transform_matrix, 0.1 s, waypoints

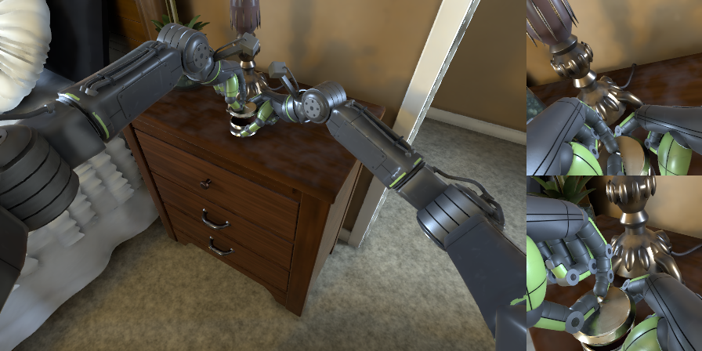R 670 -115 761, 15 71 -68, 98 -21 0, 54, tips 18 12 124, 24 82 125, 7 82 125, -10 43 56, -22 42 51. L 674 -111 811, -2 -29 -96, -94 33 -8, 0, tips 18 -37 106, 19 -55 109, 6 -46 62, -10 -43 55, -22 -42 50. Camera 100 -20 1178, 67 -16 -72, -24 -97 0
right matrix: 0.139 0.979 0.152 0.670 0.669 -0.206 0.714 -0.115 0.730 0.003 -0.683 0.761; gripper: 0.054; thumb: 0.018 0.012 0.124; index: 0.024 0.082 0.125; middle: 0.007 0.082 0.125; ring: -0.010 0.043 0.056; little: -0.022 0.042 0.051
left matrix: -0.336 -0.942 -0.016 0.674 -0.899 0.326 -0.291 -0.111 0.280 -0.084 -0.956 0.811; gripper: 0.000; thumb: 0.018 -0.037 0.106; index: 0.019 -0.055 0.109; middle: 0.006 -0.046 0.062; ring: -0.010 -0.043 0.055; little: -0.022 -0.042 0.050

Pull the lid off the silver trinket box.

right matrix: 0.147 0.978 0.146 0.670 0.669 -0.207 0.714 -0.114 0.729 -0.007 -0.685 0.759; gripper: 0.040; thumb: 0.020 0.057 0.109; index: 0.022 0.057 0.120; middle: 0.005 0.061 0.120; ring: -0.010 0.042 0.056; little: -0.021 0.041 0.051
left matrix: -0.336 -0.942 -0.018 0.674 -0.898 0.326 -0.297 -0.112 0.285 -0.084 -0.955 0.812; gripper: 0.001; thumb: 0.020 -0.049 0.098; index: 0.022 -0.042 0.099; middle: 0.006 -0.046 0.061; little: -0.022 -0.043 0.049
